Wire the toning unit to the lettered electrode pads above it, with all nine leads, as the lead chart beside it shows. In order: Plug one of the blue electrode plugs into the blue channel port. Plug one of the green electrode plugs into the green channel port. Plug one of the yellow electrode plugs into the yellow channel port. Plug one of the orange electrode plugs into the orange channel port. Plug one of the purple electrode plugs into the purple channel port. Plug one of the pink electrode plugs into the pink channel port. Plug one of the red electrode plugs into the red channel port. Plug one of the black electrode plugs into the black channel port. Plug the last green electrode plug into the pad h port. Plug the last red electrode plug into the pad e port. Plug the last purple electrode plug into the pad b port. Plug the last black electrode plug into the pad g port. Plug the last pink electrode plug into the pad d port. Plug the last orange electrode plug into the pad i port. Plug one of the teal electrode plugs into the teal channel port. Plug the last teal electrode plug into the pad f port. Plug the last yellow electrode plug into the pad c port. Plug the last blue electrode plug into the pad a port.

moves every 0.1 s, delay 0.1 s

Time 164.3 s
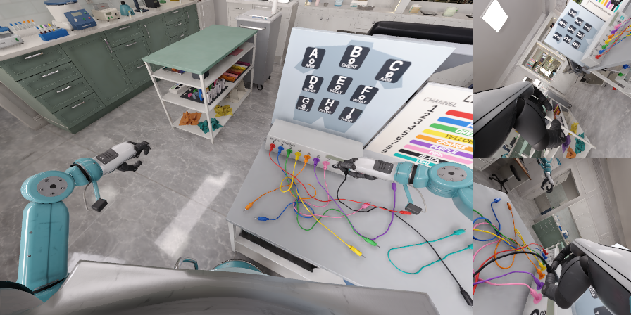C552 R595618328486587547414466538002t518535606i519558607m506545563e629570230 L423605331511584554445550433013t518473607i517433608m507457574e410607227 E504552

E490500
E465500
E432500
E404500
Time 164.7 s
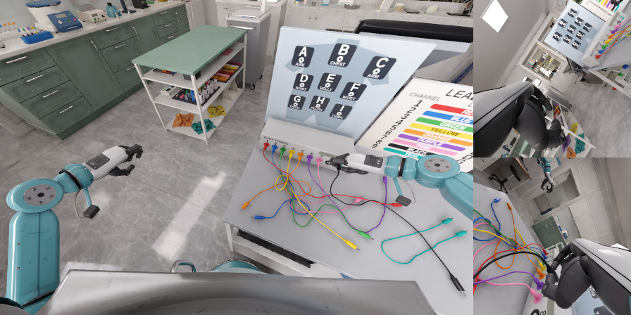C552 R587618335482587545411466530002t518535606i519558607m506545563e629570240 L415605324506584554451550429013t518473607i517433608m507457574e411607219 E500552

E390500
E395500
E419500
E452500
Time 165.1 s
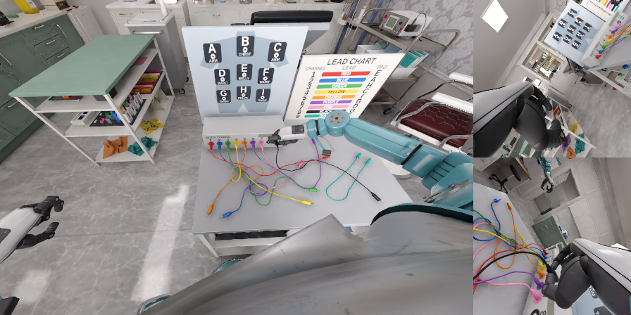C552 R532618363464587533407466488002t518535606i519558607m506545563e612570296 L383605277482584552488550414013t518473607i517433608m507457574e425607181 E473552

hold
hold
hold
hold
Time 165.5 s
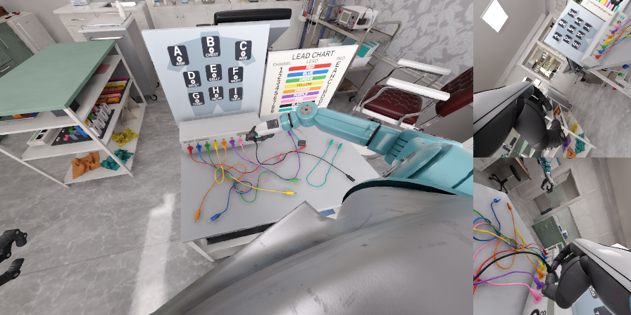C552 R517618366460587528409466477002t518535606i519558607m506545563e604570308 L378605263476584549498550413013t518473607i517433608m507457574e431607173 E467552

hold
hold
R499515506
R498531513
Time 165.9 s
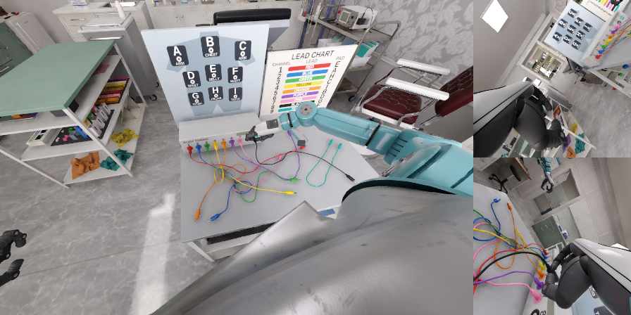C552 R517619366460587528409466477002t518535606i519558607m506545563e603570309 L378605263476584549498550413013t518473607i517433608m507457574e432607173 E467552

R497541518500501500500t501507497i501491494
R497543520
R496538520t501510496i502490493
R496529518t501512495i503488492
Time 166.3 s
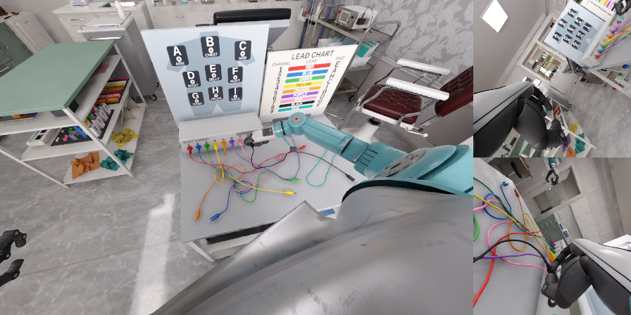C552 R515636374460587528409465478002t518534606i518558607m506545563e593582310 L378605263476584549498550413013t518473607i517433608m507457574e431607173 E467552

R498516510t501513494i503486491
Rt501515493i503485490
hold
R500500500t501510496i502489493m500501499
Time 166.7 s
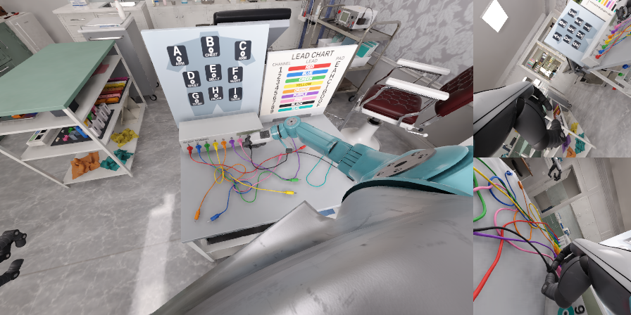C552 R515642377460587528409466478001t518535606i519558607m506545563e585587312 L378605263476584549498550413013t518473607i517433608m507457574e431607173 E467552

Rt501505498i501492495
hold
hold
R501498504t500506498m500499501
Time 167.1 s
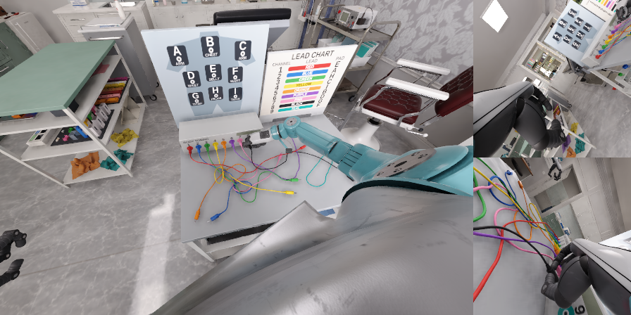C552 R515642377461587528409466478002t518534606i519558607m506546562e585587312 L378605263476584549498550413013t518473607i517433608m507457574e432607173 E467552

R501497507
R500498506
R499500504
R499500504
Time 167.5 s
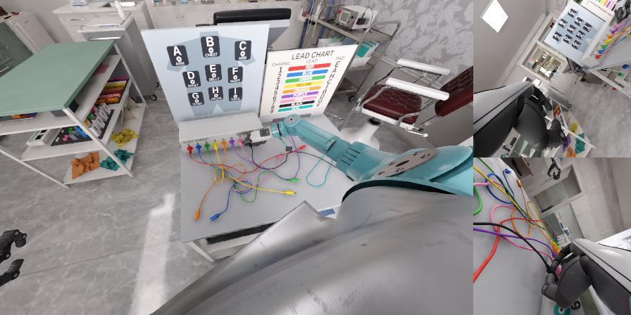C552 R515642380461587528409466478002t518534606i519558607m506545563e583586313 L378605263476584549498550413013t518473607i517433608m507457574e432607173 E467552

R499500504
R499500503
R498501502
R497501501
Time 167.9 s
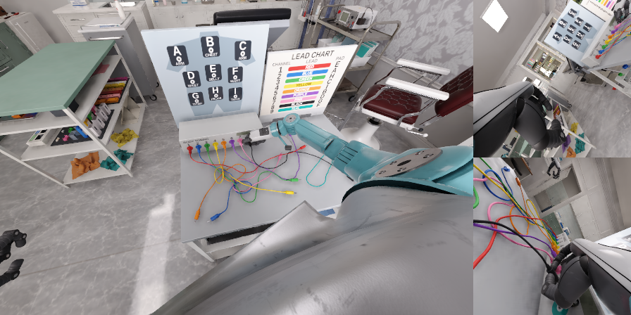C552 R514642381461587528409466478002t518534606i519558607m506545563e582586314 L378605263476584549498550413013t518473607i517433608m507457574e432607173 E467552

hold
R498500500
hold
R499500502500501500500
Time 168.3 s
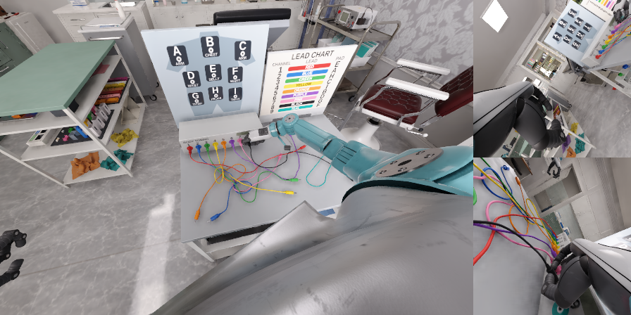C552 R513642381461587529409466478002t518534606i519558607m506545563e581587314 L378605263476584549498550413013t518473607i517433608m507457574e431607173 E467552

R501500503501501500500
R501500504502502500500t500508497i501492495
R501500505502502501500t500510496i501490494
R500499504502501501500t501512494i502488492
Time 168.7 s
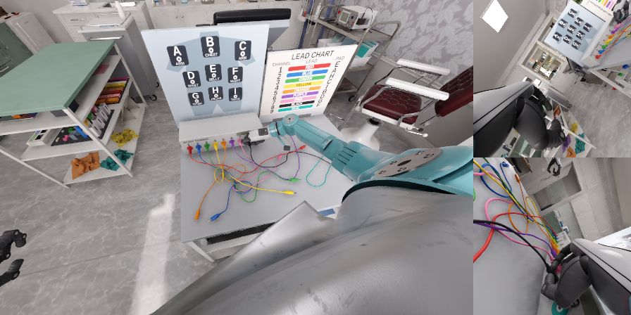C552 R514642382461587531408466479002t518534606i519558607m506545563e581587314 L378605263476584549498550413013t518473607i517433608m507457574e432607173 E467552

Rt501514493i503487491
Rt501516492i503485490
Rt502517491i504484489
hold
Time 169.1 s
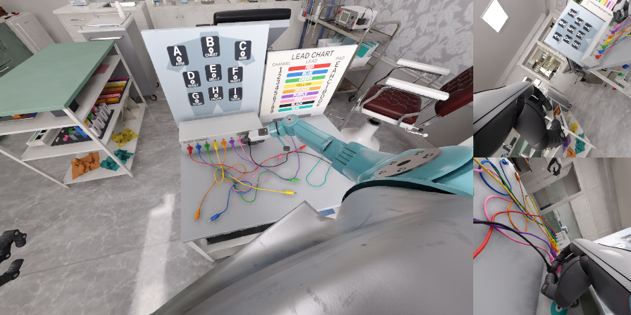C552 R513642383461586532408466479001t518535606i519558607m506545563e581587314 L378605263476584549498550413013t518473607i517433608m507457574e432607173 E467552

Rt501517491
hold
R502500503
R503500507
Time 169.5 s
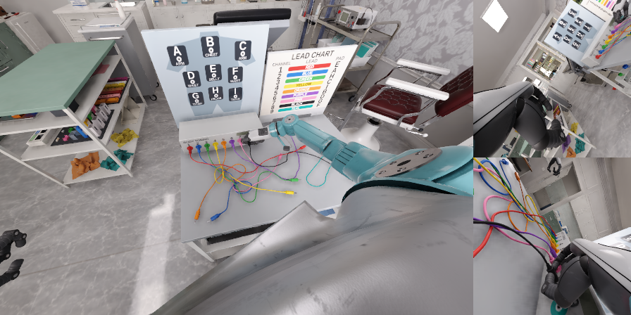C552 R513642383461586532408466479001t518535606i518558607m506545563e581587314 L378605263476584549498550413013t518473607i517433608m507457574e432607173 E467552

R503500509
R503499511
R502499512
R501499513
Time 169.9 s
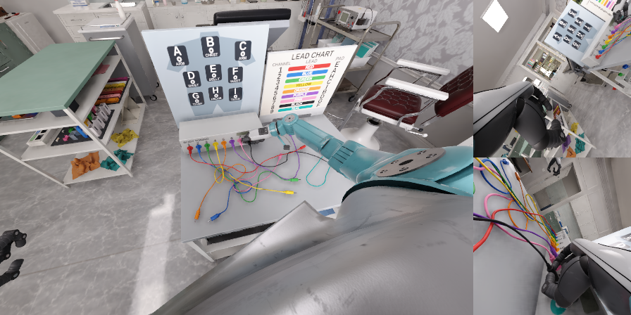C552 R514642384460586531409466479001t518536605i518559607m506545563e579587315 L378605263476584549498550414013t518473607i517433608m507457574e432607173 E467552

R501499512
Rt501515493i504482488
R502498509t501516491i503483490
hold
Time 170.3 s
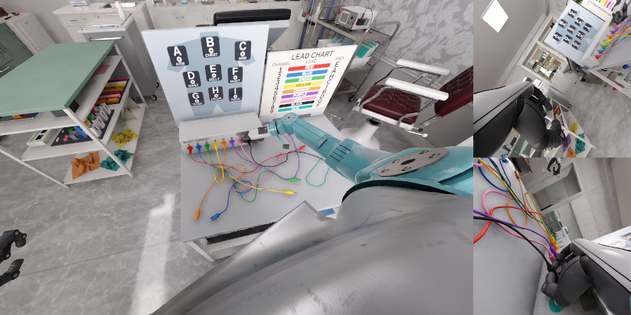C552 R513642386460586531409466478001t519536605i519559607m506545563e577587317 L378605263476584549498550414013t518473607i517433608m507457574e432607173 E467552

hold
hold
hold
Re491505500
Re488509498
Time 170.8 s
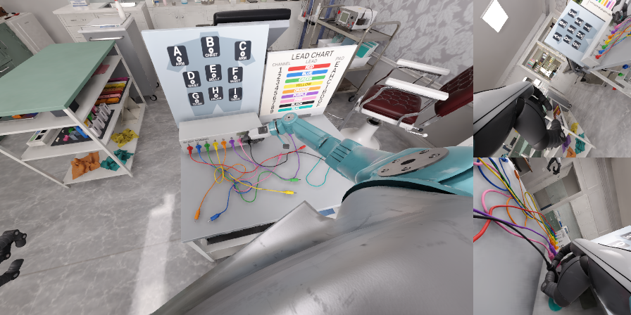C552 R513642386460586531408466479000t520537604i520559607m506545563e577587317 L378605263476584549498550414013t518473607i517433608m507457574e432607173 E467552

Rt500512493i501485491e488508498
R501499503t500505498i500494497
R500500498t500499500i500499500e500506494
R500500498t500499500i500501500e500505495
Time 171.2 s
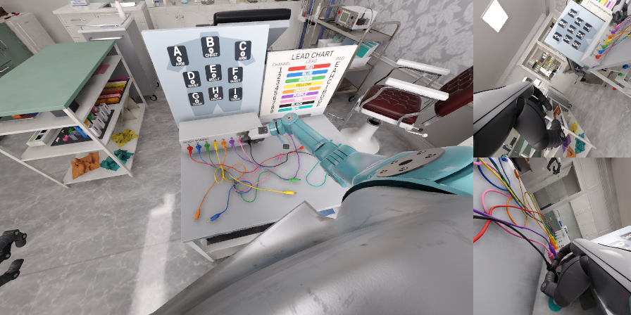C552 R514642385461586532408466479001t520536605i520559607m506545563e575591314 L378605263476584549498550413013t518473607i517433608m507457574e432607173 E467552

Rt500499500i500502500
R500500499t500498501
R501499499t500495501i500505499m500500501
R503493497t499493501i499506500m500499505
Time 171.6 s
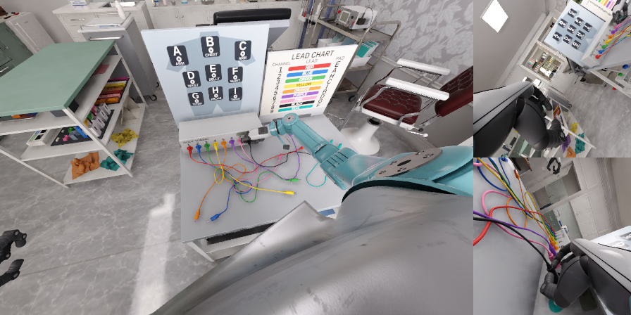C552 R514642385461586532408466479004t520534605i520562608m506545563e575592312 L378605263476584549498550413013t518473607i517433608m507457574e432607173 E467552

R507486494t498494501i498504500m500499506
R512482489500503499500m500500506
R516481484501507499500t499499500m500500506
R516484481501516498500i499500500m500500505
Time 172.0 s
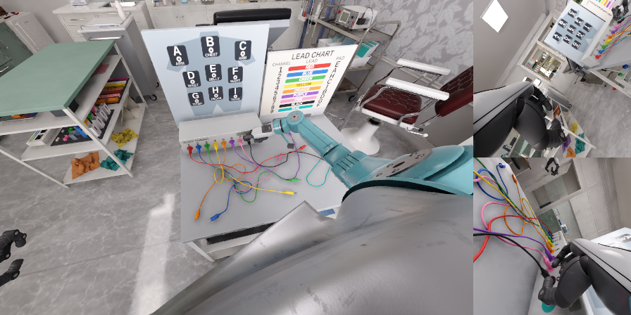C552 R517636381463586534407467483013t518527606i518566607m506544569e581591309 L378605263476584549498550413013t518473607i517433608m507457574e432607173 E467552

R515487481501525496500
R513489481501528496500m500500502e537489468
R511489481502526497500e524496469
R511490480501525498500
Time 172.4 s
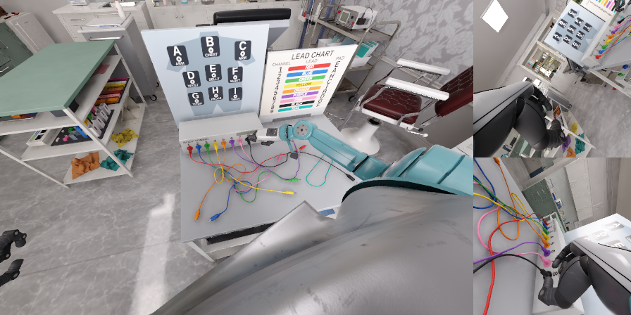C552 R525631373482587545405473515013t518527606i517566607m506544574e598588296 L378605263476584549498550414013t518473607i517433608m507457574e431607173 E467552

R514490479501527497500
R520491478500530495500
R524493476499532494500
R525496474498532494500
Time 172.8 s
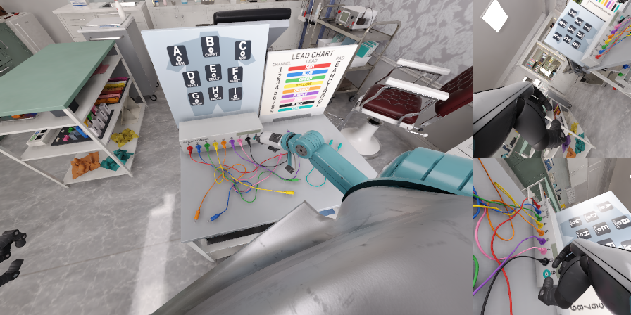C552 R533626364506587549418477552013t518527606i517566607m506544574e596597277 L378605263476584549498550413013t518473607i517433608m507457574e431607173 E467552

R527498472498532494500
R529502469496532493500e464515462
R531507467495531493500e481506472
R531512467494530493500e497499483
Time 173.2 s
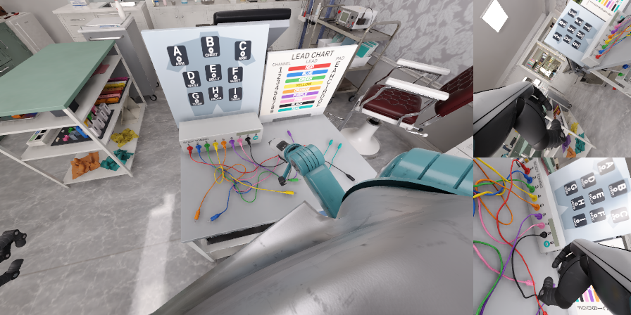C552 R546626351534587536449485585013t518527606i517566607m506544574e581607258 L378605263476584549498550413013t518473607i517433608m507457574e432607173 E467552

R531518469492530493500e500499491
R527523473492526494500e501499496
R520526480493520495500e499500497
R512522488495513496500e495502498
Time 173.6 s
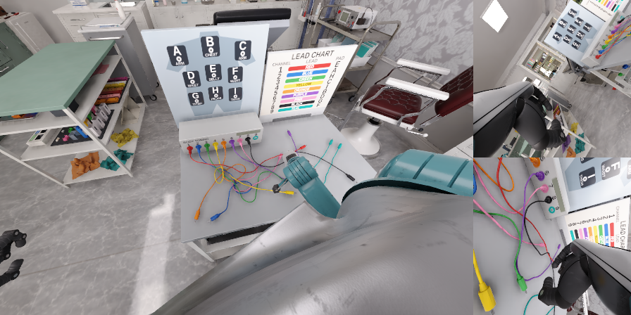C552 R559633338550586511486496599013t518527606i517566607m506544574e581606252 L378605263476584549498550413013t518473607i517433608m507457574e432607173 E467552

R505512495
hold
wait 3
R499500499
hold
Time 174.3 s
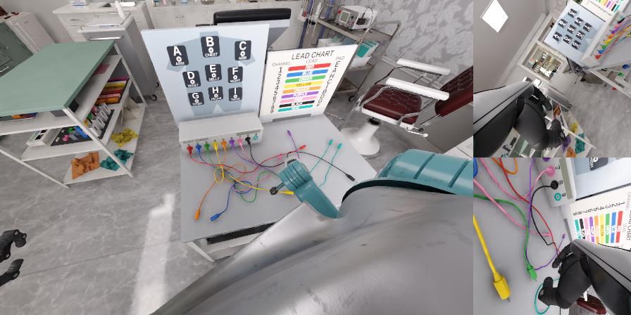C552 R562638335553585504494500600013t518527606i517566607m506544574e580607251 L378605263476584549498550413013t518473607i517433608m507457574e432607173 E467552

hold
hold
R512514501500503501500t499501500i500499500
R522527502500505501500t500505499i501496499m500500499
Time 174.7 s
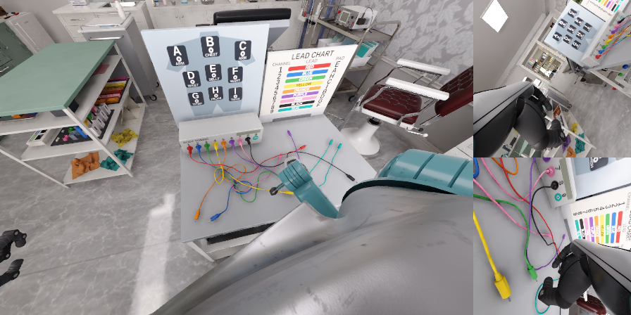C552 R562638335553585504494500600013t518527606i517566607m506544574e579607251 L378605263476584549498550413013t518473607i517433608m507457574e432607173 E467552

R517529501t500502500i500499500m499500500e510495498
R506524500t501505498i501495498m500500498e508497501
R501517500t500499500i500499500m500500501e502499500
R500510500t500502499i500496499m500500499
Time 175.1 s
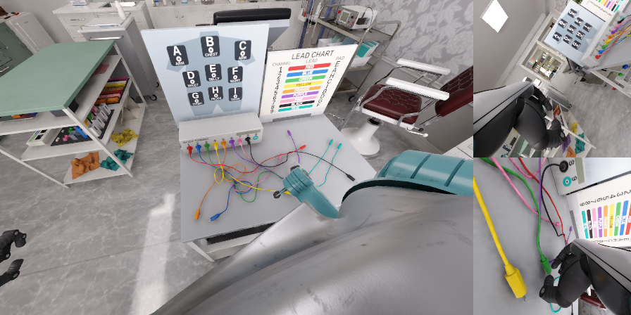C552 R568649336553585501498500600007t518531605i518563606m506544573e582605249 L378605263476584549498550413013t518473607i517433608m507457574e431607173 E467552

R500505499t499498502i499502502m500500502
R500504499499500500500t500498502i499503502m500500501
Ri499504502
R500504499i499504503
R499504499t501497502i499504503
